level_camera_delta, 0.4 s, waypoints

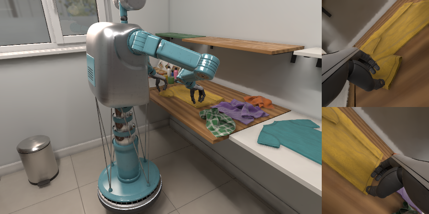R 222 503 1196, 7 100 4, 86 -8 50, 27, tips 15 26 124, 21 67 125, 4 68 125. L -3 500 1428, 8 100 4, -86 8 -50, 27, tips 15 -26 124, 21 -68 125, 4 -67 125. Base. Camera 1328, -1 41 91, 100 2 0

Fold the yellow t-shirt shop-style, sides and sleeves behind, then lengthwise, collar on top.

R495511497500500500501t500500500i500500500m500500500 L493514494500500500499t500500500i500500500m500500500
